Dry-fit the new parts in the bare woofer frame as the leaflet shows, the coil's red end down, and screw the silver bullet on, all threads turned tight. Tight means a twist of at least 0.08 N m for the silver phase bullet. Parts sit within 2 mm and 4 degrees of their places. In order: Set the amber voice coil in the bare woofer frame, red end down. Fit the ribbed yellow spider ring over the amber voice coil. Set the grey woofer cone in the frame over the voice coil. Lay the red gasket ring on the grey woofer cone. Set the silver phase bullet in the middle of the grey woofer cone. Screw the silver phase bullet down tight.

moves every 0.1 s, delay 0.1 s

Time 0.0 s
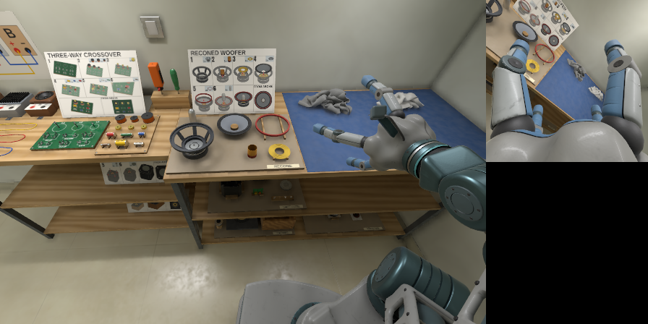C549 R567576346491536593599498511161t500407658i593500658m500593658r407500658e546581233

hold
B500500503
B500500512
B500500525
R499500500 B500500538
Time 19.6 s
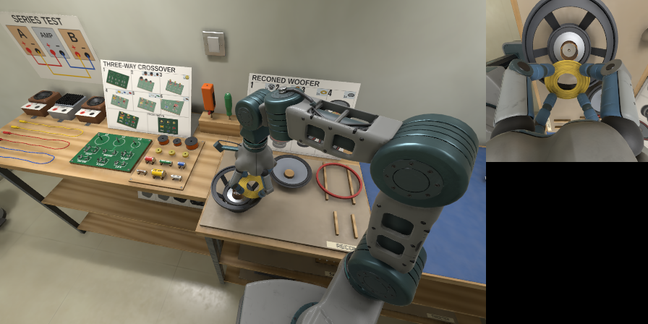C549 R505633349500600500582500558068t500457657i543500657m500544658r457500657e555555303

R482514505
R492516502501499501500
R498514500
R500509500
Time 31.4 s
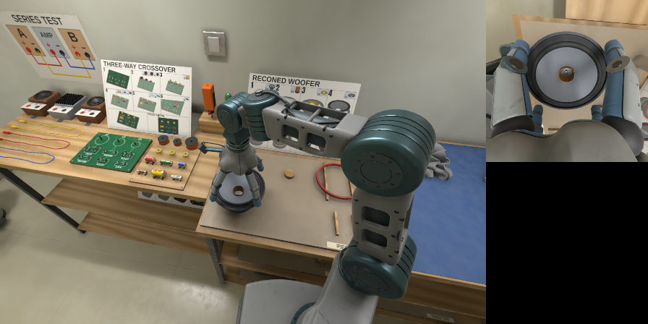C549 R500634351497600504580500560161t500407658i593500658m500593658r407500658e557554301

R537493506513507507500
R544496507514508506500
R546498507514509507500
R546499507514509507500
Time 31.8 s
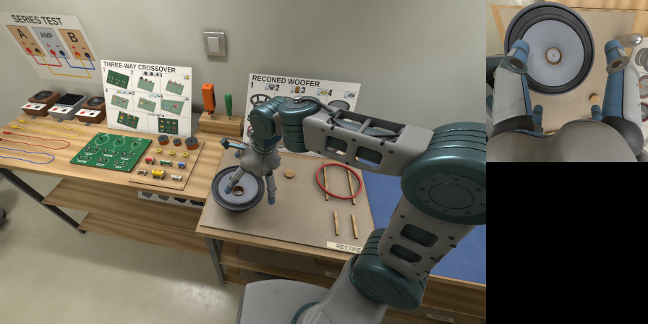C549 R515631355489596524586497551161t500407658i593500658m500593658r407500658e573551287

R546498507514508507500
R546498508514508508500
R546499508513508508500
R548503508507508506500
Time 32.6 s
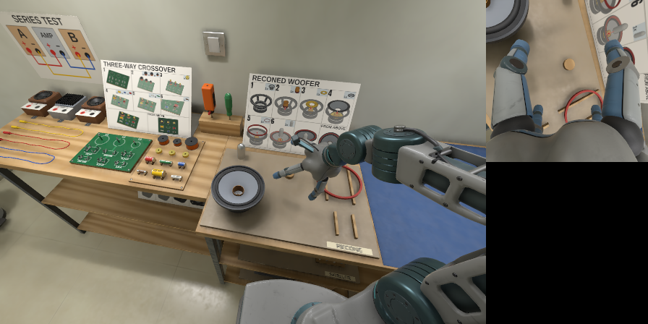C549 R556634363484588544596503528161t500407658i593500658m500593658r407500658e585551271

R544516511484509496500
R544515511484509495500
R544515511485509495500
R542516511486508495500
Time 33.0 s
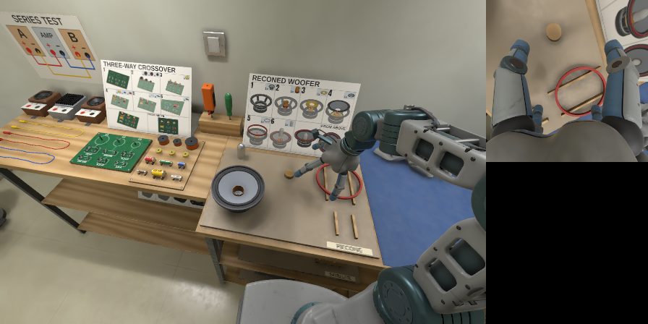C549 R576641367494597523599503515161t500407658i593500658m500593658r407500658e585552287

R539516509486508495500
R527515507488506496500
R514513504490503498500
R504508502494501499500
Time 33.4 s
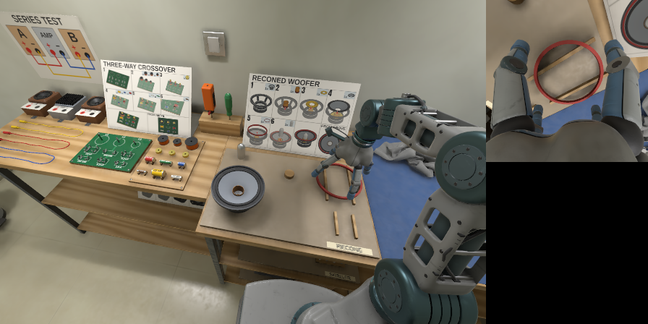C549 R590648369500600504600500505161t500407658i593500658m500593658r407500658e586557301

R501504501
R500501500500500500500
hold
hold
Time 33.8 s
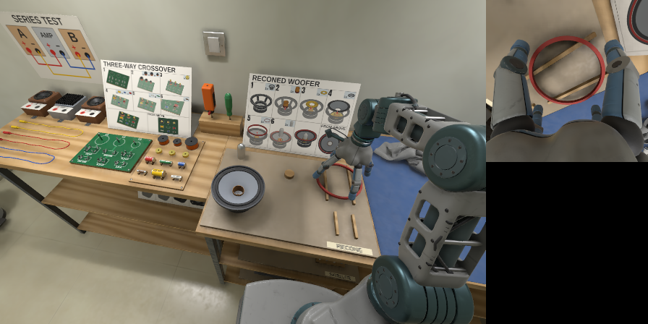C549 R591649370500600500600500504161t500407658i593500658m500593658r407500658e586557303

hold
R500505500
R500510500e502505502
R500513500
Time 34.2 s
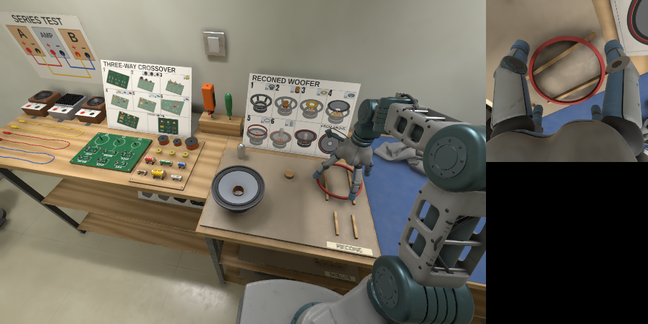C549 R591651370500600500600500504161t500407658i593500658m500593658r407500658e586558303

R500512499
R500509500
R500506500
R500503500
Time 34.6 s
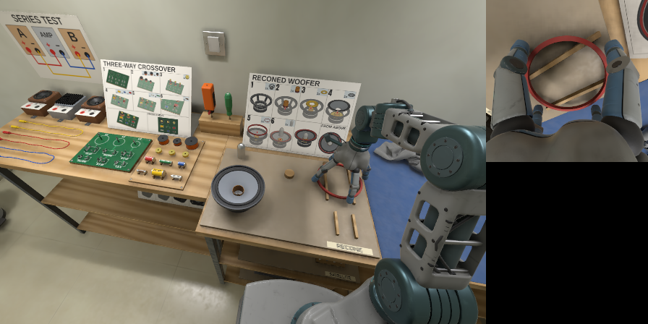C549 R591655370500600500600500504161t500407658i593500658m500593658r407500658e586559305

hold
hold
Rt500504500i495500500m500495500r505500500
hold
hold
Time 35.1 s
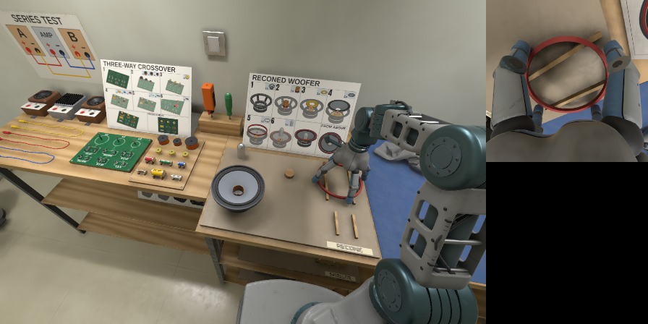C549 R591656370500600500600500504161t500410658i590500658m500590658r410500658e586559305

Rt500499500i501500500m500499500r501500500
Rt500503501i495500502m500494502r506500502
Rt500507503i489500504m500489504r511500504
Rt500509502i486500504m500486504r513500504
Rt500508502
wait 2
R498486500
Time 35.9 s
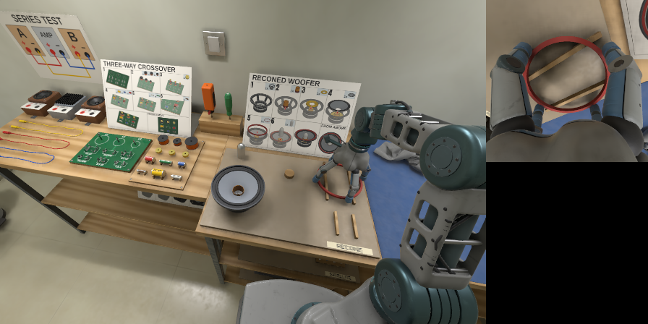C549 R591656370500600500600500504158t500411658i589500659m500588658r412500658e586559305

R496472499
R491461498500499500500
R484457497499498500500
R471463494499496500500
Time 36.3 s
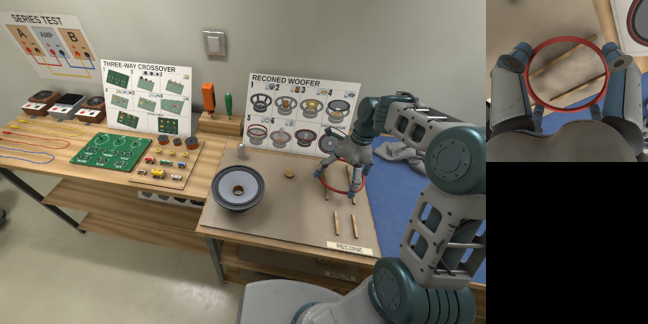C549 R588643369500600501600500505158t500411658i589500659m500588658r412500658e584555299

R459474491499494500500
R451486490500492500500
R448495490500492500500
R448499490499492500500
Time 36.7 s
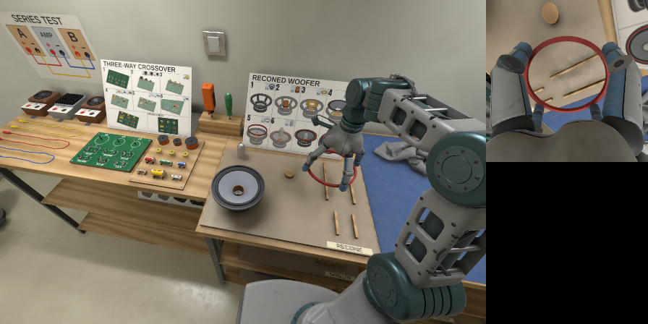C549 R570633365500600501599500515158t500411658i589500659m500588658r412500658e578553295

R448500490499491500500
R448501489500491501500
R447500489500491501500
R447500489499491500500
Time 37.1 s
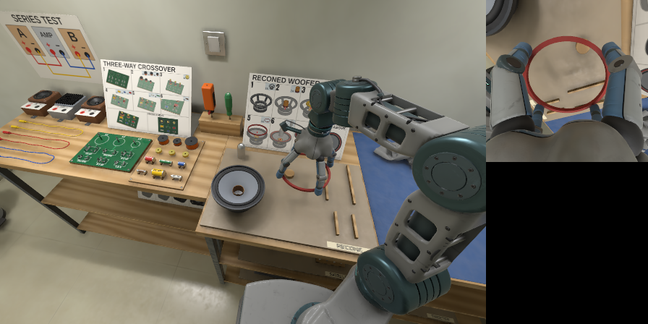C549 R547633361500600501596500527158t500411658i589500659m500588658r412500658e572552296

R447500490499492500500
R448500490500492501500
R449500489500491501500
R450500490500491501500
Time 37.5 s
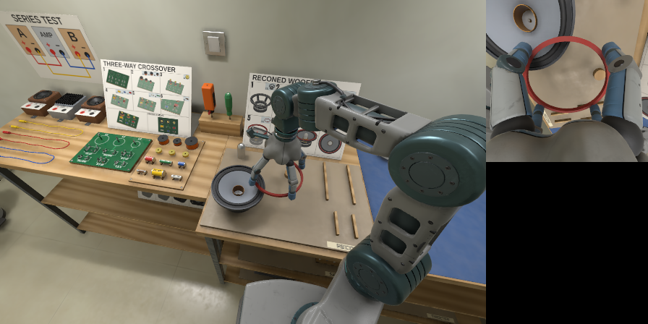C549 R524633356500600500592500539158t500411658i589500659m500588658r412500658e564552300

R452500491500492500500e478506512
R458500491500493500500
R465501492500494501500
R473504495500496501500
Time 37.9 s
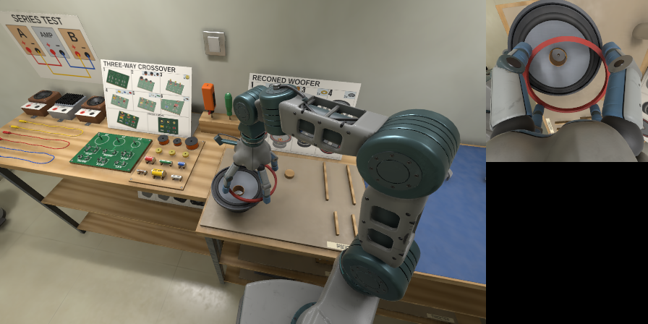C549 R504633352501600500587499550158t500411658i589500659m500588658r412500658e554555304

R482507497500497501500
R492507498
R498506499
R500504500
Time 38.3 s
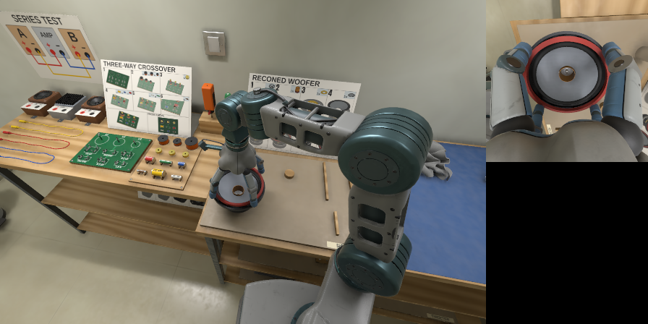C549 R498636351500600500585500553158t500411658i589500659m500588658r412500658e551555305

R501502500
hold
hold
hold
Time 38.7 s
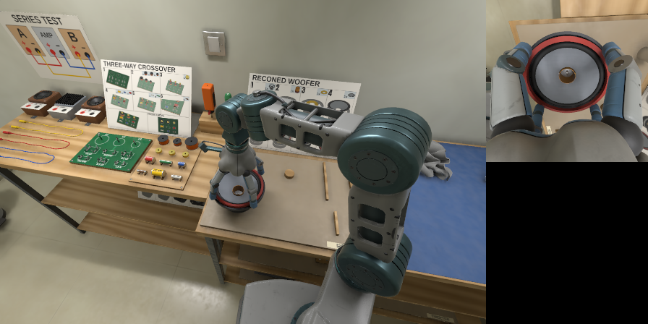C549 R498637351500600500585500553158t500411658i589500659m500588658r412500658e551555305

Rt500504501i494500502m500494502r506500502
R500498500t500501500i501500500m500501500r500500499
R500497500t500498500i502500500m500502500r498500500
R500497500t500498500m500502500r498500500
hold
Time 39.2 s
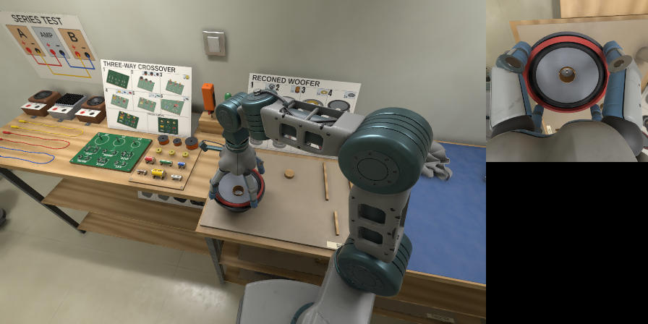C549 R498636351500600500585500553161t500409658i591500658m500591658r409500658e552555305

Rt500498500i501500500m500501500r499500500
Rm500502500r498500500
Ri502500500
R500498500500499500500t500505500i496500499m500495500r505500500
R500490503503495503500t500511500i489500500m500489500r511500500
R501482506507489506500t500511499i490500499m500489499r511500499
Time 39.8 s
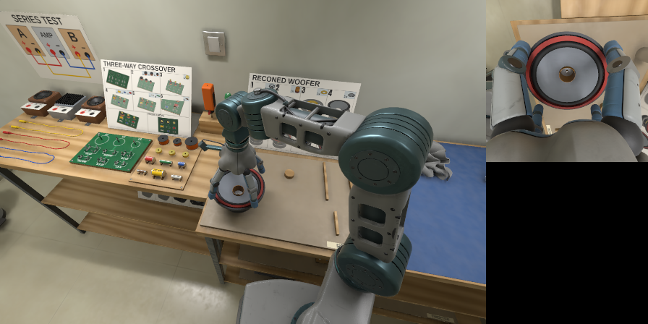C549 R498634352498600502583501555156t500413658i588500658m500588658r413500658e553555304

R502482510510480506500t500510499i490500499m500490499r510500499
R502486514513472506500t500511499i490500499m500490499r510500499
R501491517515467504500t500512500i489500500m500489500r512500500
R502493518516466503500t500513500i488500500m500488500r512500500
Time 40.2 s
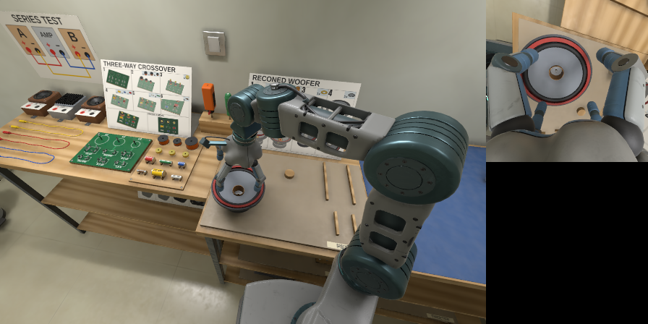C549 R498628358486598517556494582128t500428657i575500658m500574657r426500657e560553299

R501494519517466501500t500513500i488500500m500488500r512500500
R501494519518467499500t500513500i489500500m500488500r512500500
R502494518519467498500t500512500i489500500m500488500r512500500
R502495519520468497500t500510500i488500500m500488500r512500500
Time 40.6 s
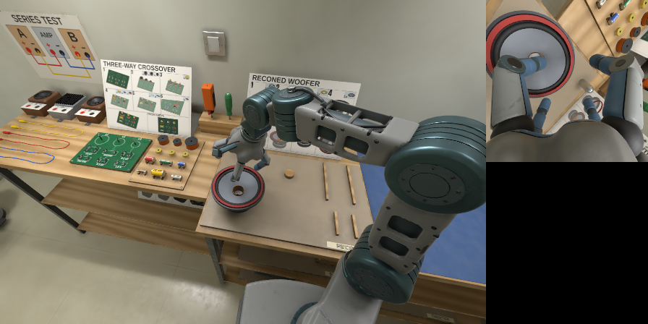C549 R498625366474591531510470595097t500444657i561500658m500560658r440500657e565552295

R502495519521468496500t500505500i488500500m500489500r510500500
R501495520522467493500t500503500i495500500m500495500r505500500
R501497523520464487500t500500501i499500500m500499500r501500500
R501501525517462482500t500504499i495500499m500495499r505500499
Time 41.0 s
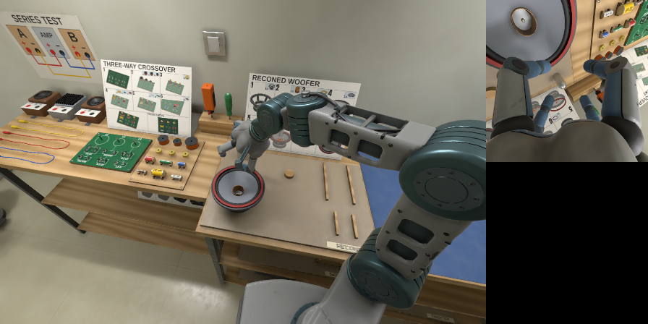C549 R499623376465583543460446574083t500449657i552500658m500552658r448500658e567552295

R500505525510463479500t500501500i499500500m500499500r501500500
R500506523505466478500t500504499i494500499m500494499r506500499
R499507521502468478500t500499500i499500500m500500501r500500501
R500508521500468479500
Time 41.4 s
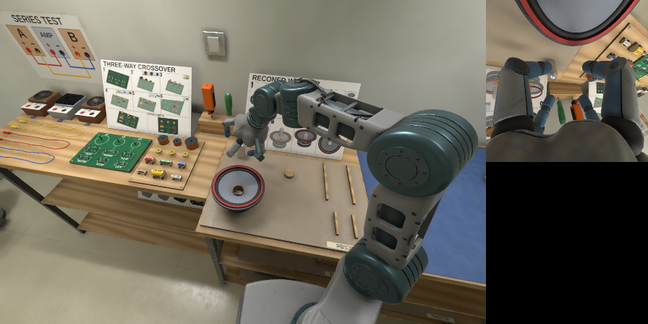C549 R499626386472590534415461534077t500452657i548500657m500548657r452500657e559555306

R500508521498467481500m500502500r498500500
R499508521498467482500r499500500
R499508521497466483500e475519535
R499508520496466485500i501500500e475522536
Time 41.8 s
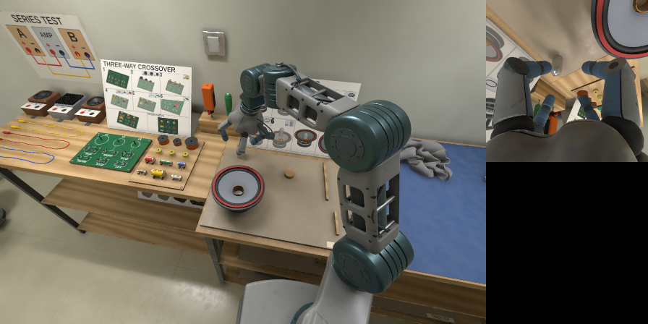C549 R499629394485597519402487487080t500451657i549500657m500550657r450500658e549561322

R500508520494467487500
R499509518493470488500
R499510512493479490500
R499510507493488493500
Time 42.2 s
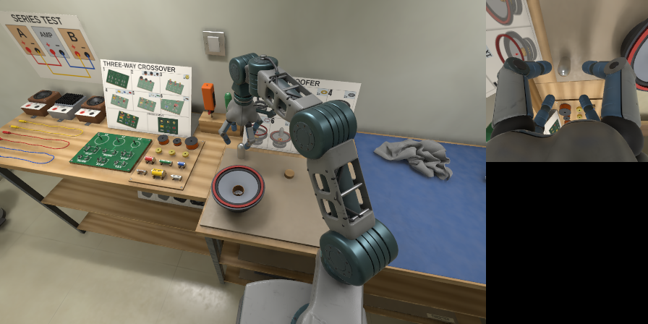C549 R500633401497600504415499448080t500451657i549500657m500550657r450500658e538571336

R500508503495495496500
R500506501
R500503500
R500502499
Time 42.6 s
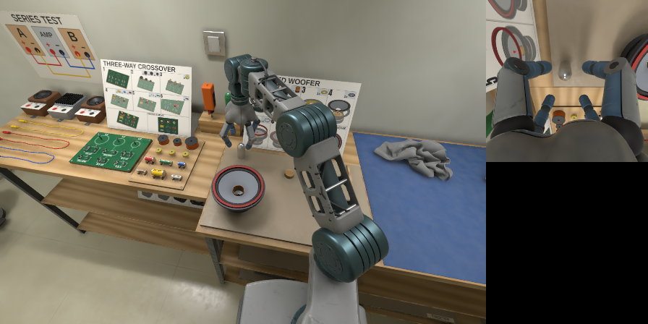C549 R500636402500600499417500444080t500451657i549500657m500550657r450500658e534574339

hold
hold
hold
R501510502t500511500i488500500m500488500r512500500
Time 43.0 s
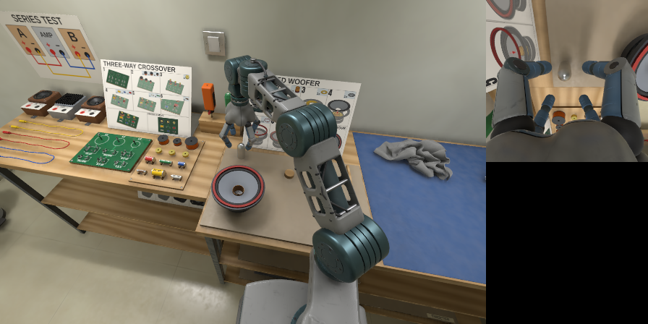C549 R500636402500600500417500444080t500451657i549500657m500550657r450500658e534574339

R502520503
R502525503t500511500i488500500m500488500r512500500
R501524502t500511500i488500500m500488500r513500500
R500519501t500511500i488500500m500489500r512500500
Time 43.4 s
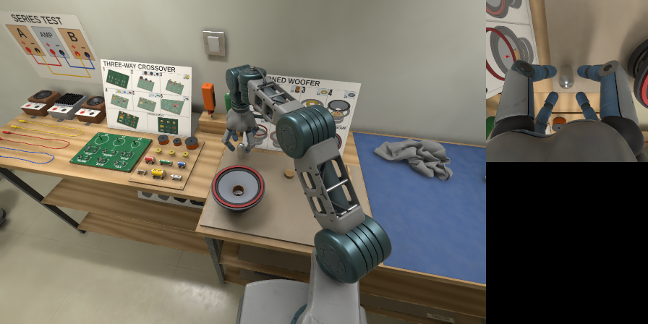C549 R500646403500600499417500444053t500464657i536500657m500536657r464500658e535576340

R500512500t500511500i488500500m500488500r513500500
R501505499t500503500i498500500m500498500r502500499
Rt500503499i494500498m500494498r507500497
R500500500t500507497i488500495m500488495r513500495
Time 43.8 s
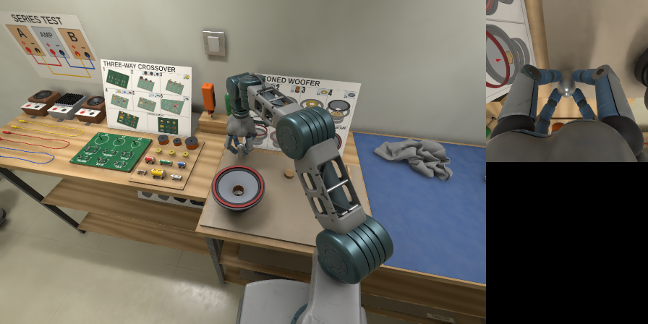C549 R500649403500600500417500444035t500473657i527500657m500527657r474500657e535577340

Rt500511496i483500493m500483493r518500493
Rt500508498i487500495m500488496r513500495
hold
R501497500500499500500t500507497m500489495r513500494
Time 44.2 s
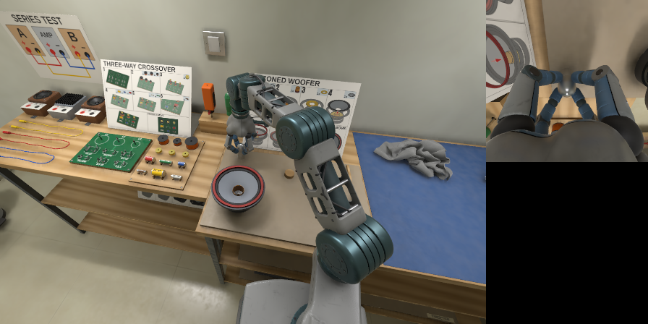C549 R500649403500600500417500444028t500476657i524500656m500523656r477500656e535577340

R500487498500492500500i487500494r514500494
R500474495500484500500m500488495
R500461491500477500500t500508496i486500493m500487494r515500493
R500455487500471500500i485500493
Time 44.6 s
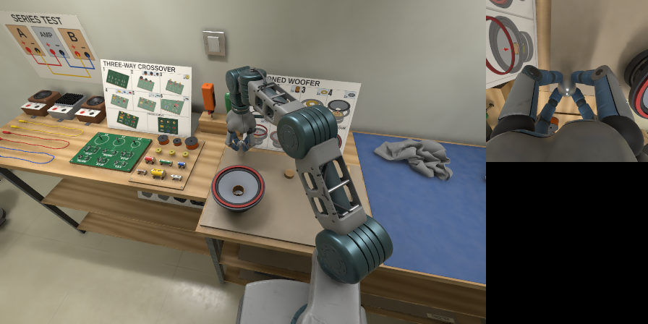C549 R500639401500600500431500427028t500476656i524500656m500523656r477500656e536574338

R499458478500463500500e509488486
R498465469500457500500e513486482
R499477461500454500500e518488478
R498490454500454500500
